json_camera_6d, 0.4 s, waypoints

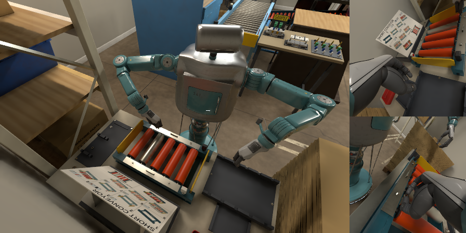R -122 63 1042, -1 66 75, 85 40 -34, 2, tips 18 34 106, 19 57 108, 7 44 64. L 296 197 751, -2 65 76, 89 -33 31, 20, tips 15 -29 125, 21 -64 125, 4 -64 125. Base. Camera 941, 1 -65 -76
{"right": {"position": [-0.122, 0.063, 1.042], "rotation": [0.527, -0.637, 0.562, 0.850, 0.402, -0.342], "gripper": 0.002, "thumb": [0.018, 0.034, 0.106], "index": [0.019, 0.057, 0.108], "middle": [0.007, 0.044, 0.064]}, "left": {"position": [0.296, 0.197, 0.751], "rotation": [-0.453, -0.682, 0.574, 0.891, -0.332, 0.309], "gripper": 0.020, "thumb": [0.015, -0.029, 0.125], "index": [0.021, -0.064, 0.125], "middle": [0.004, -0.064, 0.125]}, "base": [0.000, 0.000, 0.000]}

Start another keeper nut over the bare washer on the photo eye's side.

{"right": {"position": [-0.104, 0.074, 1.062], "rotation": [0.474, -0.661, 0.582, 0.880, 0.362, -0.307], "gripper": 0.000, "thumb": [0.018, 0.037, 0.105], "index": [0.020, 0.054, 0.107], "middle": [0.007, 0.044, 0.064]}, "left": {"position": [0.296, 0.197, 0.751], "rotation": [-0.453, -0.682, 0.574, 0.891, -0.332, 0.309], "gripper": 0.021, "thumb": [0.015, -0.029, 0.124], "index": [0.021, -0.064, 0.125], "middle": [0.004, -0.064, 0.125]}, "base": [0.000, 0.001, 0.001]}
